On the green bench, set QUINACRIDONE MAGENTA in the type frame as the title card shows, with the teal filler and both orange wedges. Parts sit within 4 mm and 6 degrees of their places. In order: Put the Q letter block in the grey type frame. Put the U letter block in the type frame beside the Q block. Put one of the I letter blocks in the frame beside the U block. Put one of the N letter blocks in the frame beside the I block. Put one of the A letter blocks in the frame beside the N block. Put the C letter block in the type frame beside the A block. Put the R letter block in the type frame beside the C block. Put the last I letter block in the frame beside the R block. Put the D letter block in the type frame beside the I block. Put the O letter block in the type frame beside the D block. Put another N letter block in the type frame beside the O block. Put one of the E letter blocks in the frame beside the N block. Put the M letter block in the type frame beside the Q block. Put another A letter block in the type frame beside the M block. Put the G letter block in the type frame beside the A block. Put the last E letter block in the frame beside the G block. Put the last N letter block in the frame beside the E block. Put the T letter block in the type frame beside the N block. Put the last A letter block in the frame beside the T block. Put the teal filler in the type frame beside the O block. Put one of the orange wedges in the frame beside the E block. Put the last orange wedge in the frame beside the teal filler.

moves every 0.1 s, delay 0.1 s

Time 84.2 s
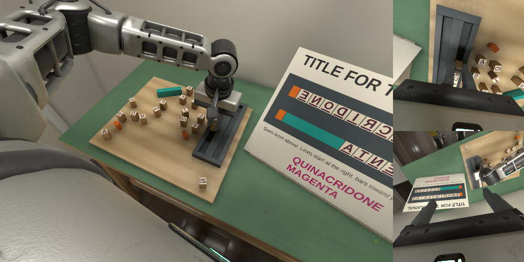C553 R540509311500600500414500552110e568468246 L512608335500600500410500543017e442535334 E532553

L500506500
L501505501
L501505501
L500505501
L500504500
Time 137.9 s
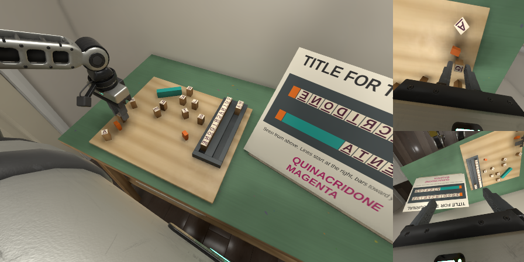C553 R540509311500600500414500552110e568468246 L437613349500600500415500552028e391527303 E532553

L500500500
hold
hold
L500500500500500500493
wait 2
L500493500
L500485500
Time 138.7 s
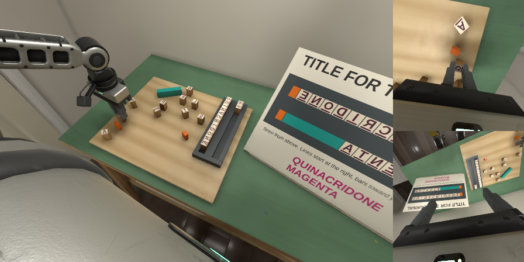C553 R540509311500600500414500552110e568468246 L437613349500600500415500552017e391527303 E532553

L500477500
L501474500500501500500
L508477500499507500500
L517484500499515500500
L530492500500527500500
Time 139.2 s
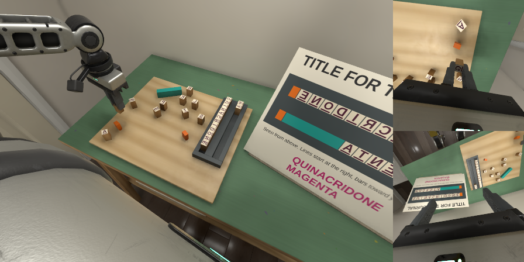C553 R540509311500600500414500552110e569468246 L440601349500600500419500559017e390526300 E532553

L540497501500537500500
L547500501500544500500
L551501500500547500500e527506531
L552500500500548500500
L552499501500549500500
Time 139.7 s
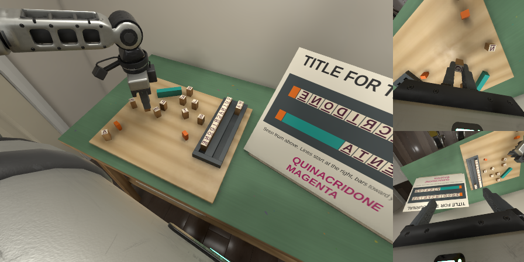C553 R540509311500600500414500552110e569468246 L464600349500600500483500599017e400530313 E532553

L552501500500549500500
L552500500500549499500
L552500500500549499500
L552500501500549499500e546502520
L552500501501549500500e547499517
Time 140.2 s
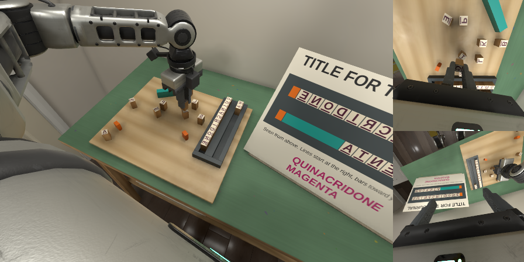C553 R540509311500600500414500552110e568468246 L492600350500600499570501572017e422534328 E532553

L552499500501548500500
L551500500500548499500
L550500500500548499500
L545502500500543499500
L538504501501536500500
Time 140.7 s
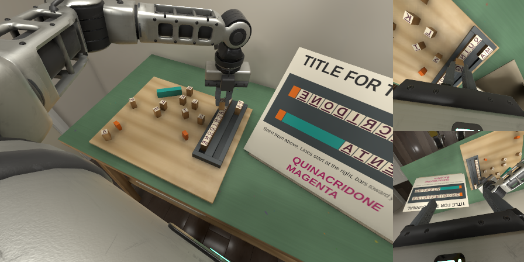C553 R540509311500600500414500552110e568468246 L521600350500600499599500489017e449535334 E532553

L526506501501525500500
L515507500500514499500
L506512502500506499500
L503516503e506503499
L501513503e503502499
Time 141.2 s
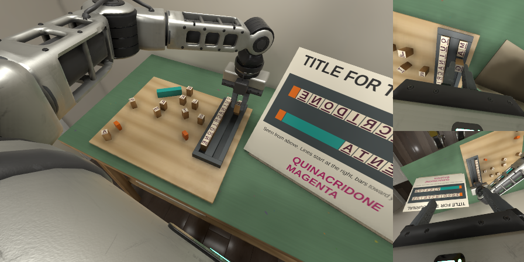C553 R540509311500600500414500552110e568468246 L531605351500600500590500457017e462537334 E532553

L501506502
hold
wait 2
L500501500
L500502500
L500504500
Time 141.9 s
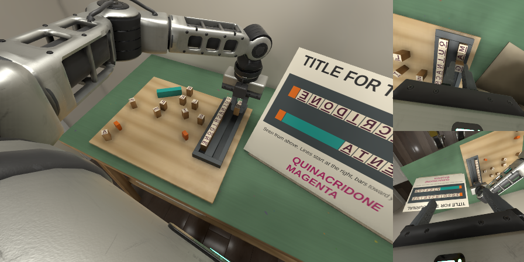C553 R540509311500600500414500552110e569468246 L531608351500600500590500457017e463538333 E532553

L500504500
L500504500
L500505501
L500506501
L500506501
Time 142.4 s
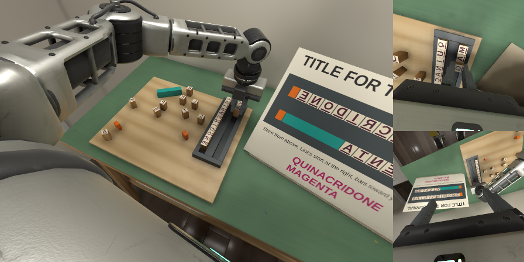C553 R540509311500600500414500552110e569468246 L531610351500600500590500457017e463539333 E532553

L500505501
hold
L500501500
hold
hold
L500500500500501500510
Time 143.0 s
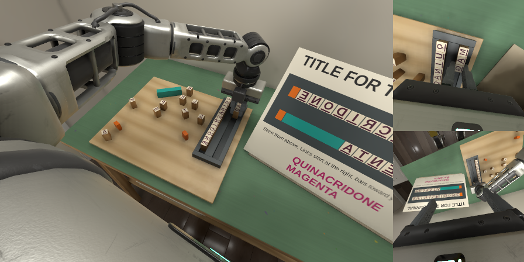C553 R540509311500600500414500552110e569468246 L531612352500600500590500457017e464540333 E532553

L500500500500501500508
L500500500500500500500
hold
hold
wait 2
L500491500
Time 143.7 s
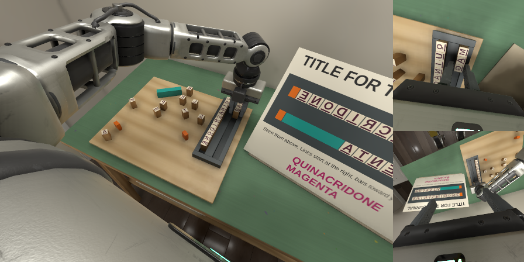C553 R540509311500600500414500552110e569468246 L531612352500600500590500457025e464541333 E532553

L499483500500499500500
L492480500500496500500
L481483501500491500500
L467490501500485500500
L456497502500479500500
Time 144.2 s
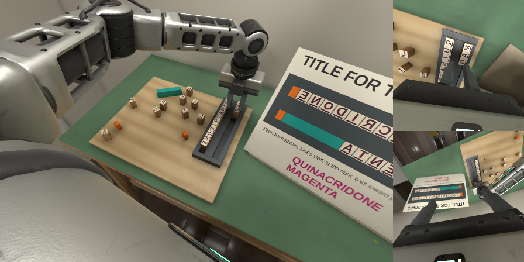C553 R540509311500600500414500552110e568468246 L527605352500600500593500463025e458537334 E532553

L448500502499476500500e452494498
L444501502499474500500
L443500502500473500500
L443500502500473501500
L442501502499473501500
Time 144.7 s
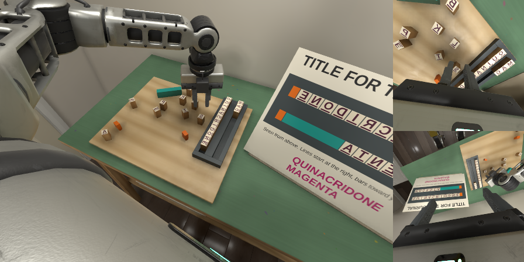C553 R540509311500600500414500552110e569468246 L499604353501600500600499508025e431535331 E532553

L444501501499473500500
L450502501500476500500
L459504502500481500500
L472506502500487501500
L483506501499492501500
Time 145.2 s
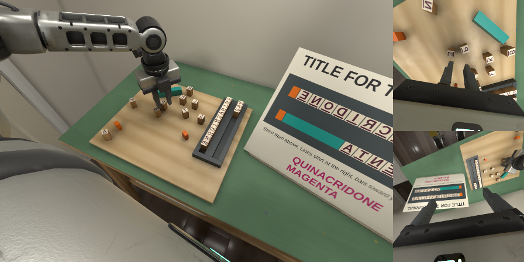C553 R540509311500600500414500552110e569468246 L471605353501600500585499552025e409532320 E532553

L492505500499496500500
L496503500
hold
hold
hold
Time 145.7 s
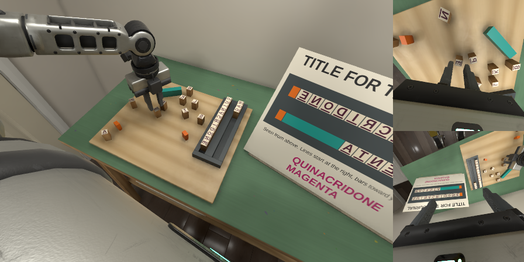C553 R540509311500600500414500552110e569468246 L466607354500600499581500559025e406532318 E532553

L501504500
L500509500
L500512500
L500512500
L500510500
L500507500
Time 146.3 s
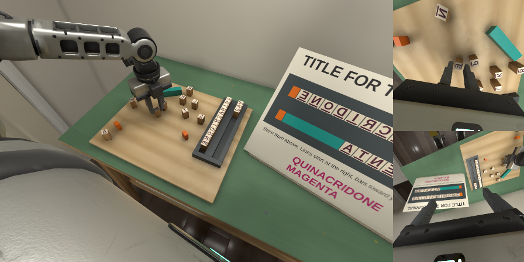C553 R540509311500600500414500552110e568468246 L466611354500600499581500559025e407534319 E532553

hold
L500501500
L500500500500500500485
hold
hold
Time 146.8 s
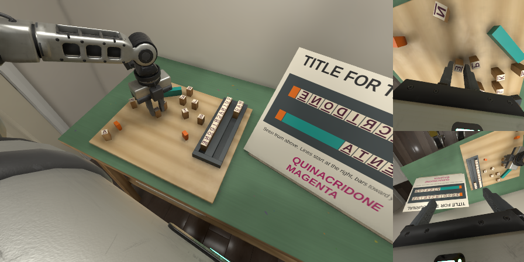C553 R540509311500600500414500552110e568468246 L466613354500600499581500559017e407534319 E532553

hold
L500500500500500500493
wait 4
L500493500
L500485500
L500477500
L502474500
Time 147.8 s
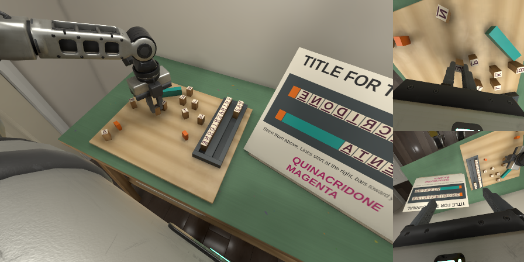C553 R540509311500600500414500552110e569468246 L466609354500600499581500559017e407533319 E532553

L508477499500504500500
L518483498500509500500e508495507
L532492496500515501500e520499515
L543498495500521501500e529501520
L550500494500525500500
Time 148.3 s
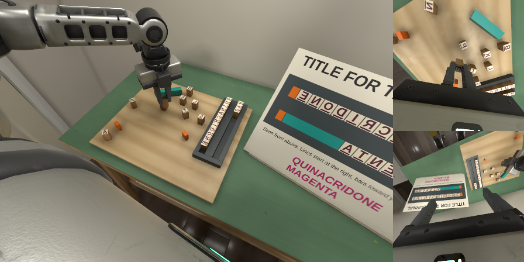C553 R540509311500600500414500552110e569468246 L476600352500600500590500543017e410531322 E532553

L554500493500526499500
L556500493500527499500
L556500493500527500500
L556500493501527500500
L554500494501527499500
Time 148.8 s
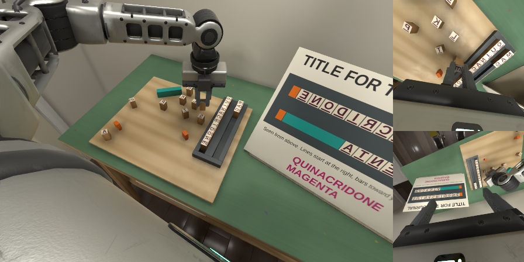C553 R540509311500600500414500552110e568468246 L506600349499600499600501494017e434534332 E532553

L548502494500524499500
L540504495500519499500e537500501
L527506496500513500500
L516507498501508500500
L507512501
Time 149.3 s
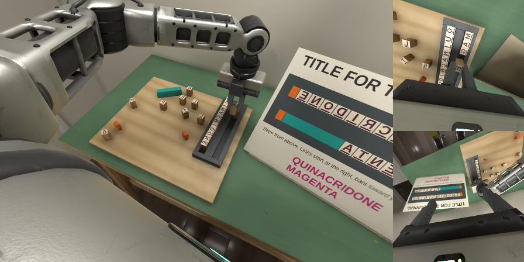C553 R540509311500600500414500552110e568468246 L528602346499600500591500458017e457535334 E532553

L503516503500501499500
L501513503
L501506502
hold
L500501500
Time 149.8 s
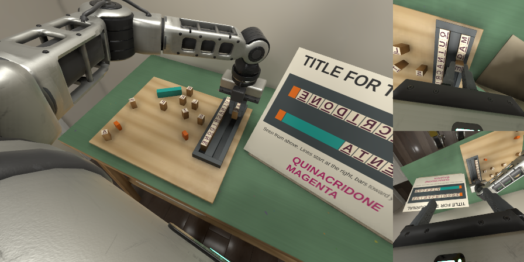C553 R540509311500600500414500552110e568468246 L529607347500600500590500457017e460538334 E532553

hold
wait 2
L500501501
L500502501
L500503500
L500504500
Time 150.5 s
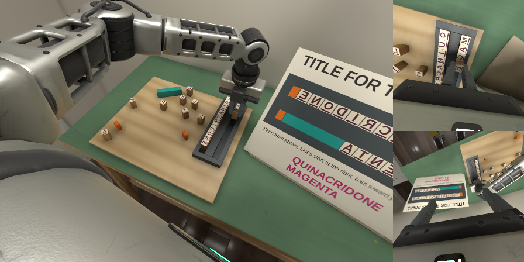C553 R540509311500600500414500552110e569468246 L529608347500600500590500457017e460539334 E532553

L500505500
L500506500
L500506501
L501505501
L501504500
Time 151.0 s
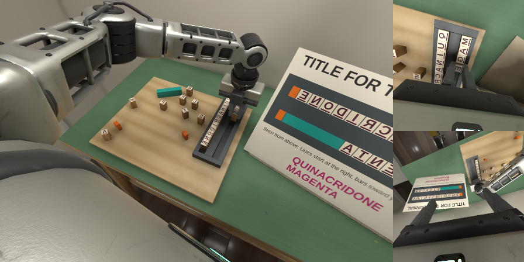C553 R540509311500600500414500552110e569468246 L529611348500600500590500457017e460540333 E532553

L500502500
hold
hold
hold
L500500500500500500511
hold
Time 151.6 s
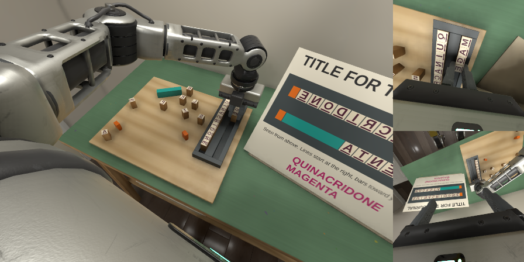C553 R540509311500600500414500552110e568468246 L529612348500600500590500457017e460541333 E532553

hold
hold
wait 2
L500492500
L499483501
L491481502500497500500
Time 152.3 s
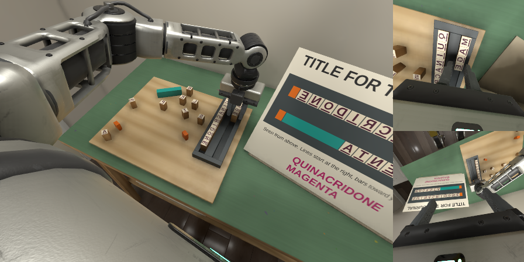C553 R540509311500600500414500552110e568468246 L529609348500600500590500457028e460540333 E532553

L479484504500493501500
L464490508500489500500
L451497510500485500500e454494499
L442501512499483500500e448494495
L438500513499481500500e448494491
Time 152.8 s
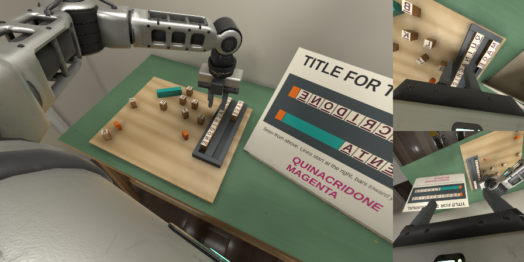C553 R540509311500600500414500552110e569468246 L511604351500600500597500475028e445536334 E532553

L436500513500481500500
L436500513500481501500
L436501513499481501500
L437500513499481500500
L437500513500480500500
